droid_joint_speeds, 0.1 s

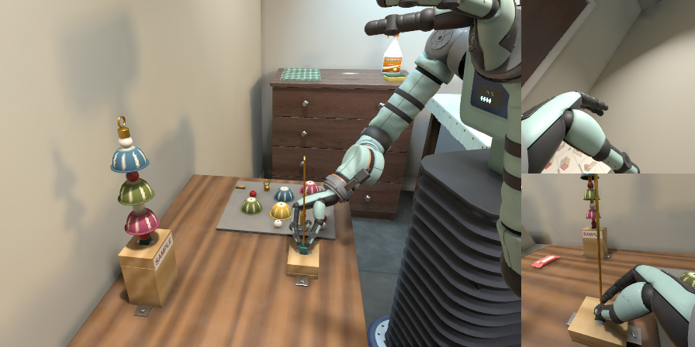R joints 38 11 -47 96 13 -75 127, 525 70 58, 29 66 -69, 91 -41 0, 0, tips 13 31 105, 14 49 106, 5 36 62. L joints 44 18 18 131 19 -81 105, 545 315 475, 94 -35 1, -33 -88 -34, 81, tips 13 10 103, 18 -89 104, 3 -90 105. Torso joints 234. Base. Camera 690 601 483, -13 -88 -45, -99 16 -1

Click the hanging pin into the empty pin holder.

[0.00, 0.01, -0.01, -0.05, -0.03, 0.07, 0.00, 1.00, -0.009, 0.011, 0.000, -0.003, -0.021, 0.001, 0.000, 0.000, 0.000, 0.00, 0.00, 0.00, -0.01, -0.01, 0.01, 0.00, 0.00, 0.000, 0.000, 0.000, 0.000, 0.000, 0.000, 0.000, 0.000, 0.000, 0.000, 0.000, 0.000, 0.00]
